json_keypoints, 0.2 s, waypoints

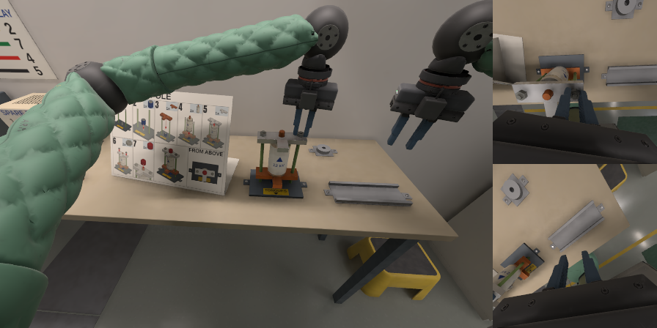R 476 -414 212, 0 0 -100, -57 -82 0, 27. L 558 -197 207, 0 1 -100, -41 -91 -1, 16. Camera 145 -14 452, 76 -7 -64, -9 -100 0
{"right": {"points": [475.9, -413.7, 332.1, 489.7, -394.4, 212.1, 463.0, -433.1, 212.1]}, "left": {"points": [557.3, -197.8, 327.0, 550.2, -213.5, 206.9, 565.0, -180.7, 207.1]}}

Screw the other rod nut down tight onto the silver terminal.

{"right": {"points": [475.9, -413.2, 332.2, 489.7, -394.0, 212.2, 463.0, -432.7, 212.2]}, "left": {"points": [557.4, -198.2, 326.5, 548.9, -203.4, 206.5, 564.7, -191.1, 206.5]}}
